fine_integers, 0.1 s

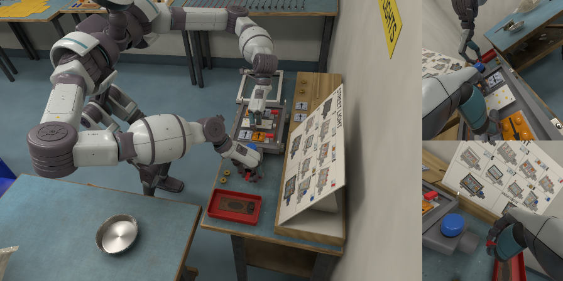R 751 -265 876, 0 0 -100, 100 4 0, 8, tips 22 44 153, 35 72 155, 8 72 154. L 696 18 863, 3 -5 -100, -14 99 -5, 28, tips 24 -25 134, 24 -91 136, 9 -55 79. Base. Camera 995 -906 1769, -35 61 -71, 91 39 -12
75134,-26484,87634,21728,22678,-11,792,2205,4377,15267,3490,7168,15476,786,7249,15444,69569,1782,86317,-2226,31083,-770,2798,2420,-2507,13368,2442,-9147,13588,861,-5543,7882,0,0,0

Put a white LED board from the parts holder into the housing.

75140,-26484,87635,21731,22681,-16,0,2564,6884,14282,3085,5748,14939,750,6193,14948,69584,1790,86210,-2233,31083,-818,1276,2420,-2707,13268,2542,-8647,13388,861,-5543,8182,-8,10,4
